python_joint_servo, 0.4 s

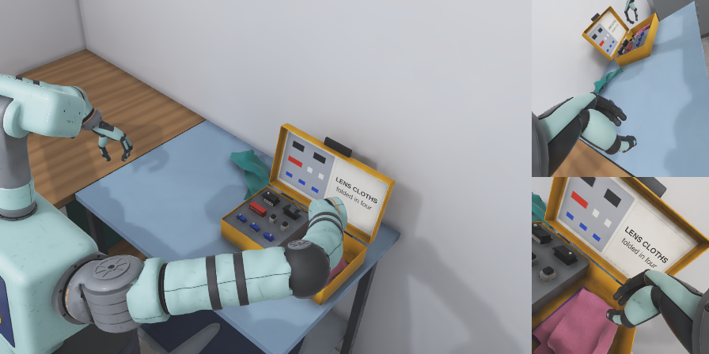R joints 95 70 -105 85 93 -34 57, 628 -295 909, -2 18 -98, 100 -1 -2, 17, tips 13 25 104, 18 54 105, 4 54 105. L joints 62 95 -70 113 116 -38 -4, 461 316 912, -5 -6 -100, -77 64 0, 29, tips 12 -19 104, 18 -60 105, 3 -60 105. Torso joints 227. Base. Camera -219 -754 1910, 60 47 -65, 65 -75 6
right.servo_j([1.666, 1.214, -1.836, 1.484, 1.627, -0.586, 0.996])
right.gripper.move(0.017)
right.move_thumb(0.013, 0.025, 0.104)
right.move_index(0.018, 0.054, 0.105)
right.move_middle(0.004, 0.054, 0.105)
left.servo_j([1.086, 1.665, -1.222, 1.978, 2.022, -0.671, -0.077])
left.gripper.move(0.029)
left.move_thumb(0.012, -0.019, 0.104)
left.move_index(0.018, -0.060, 0.105)
left.move_middle(0.003, -0.060, 0.105)
torso.move(0.227)
base.move(0.000, 0.000, 0.000)

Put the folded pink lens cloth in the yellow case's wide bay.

right.servo_j([1.686, 1.191, -1.865, 1.511, 1.641, -0.672, 1.112])
right.gripper.move(0.009)
right.move_thumb(0.013, 0.028, 0.104)
right.move_index(0.019, 0.054, 0.105)
right.move_middle(0.004, 0.053, 0.105)
left.move_thumb(0.013, -0.019, 0.104)
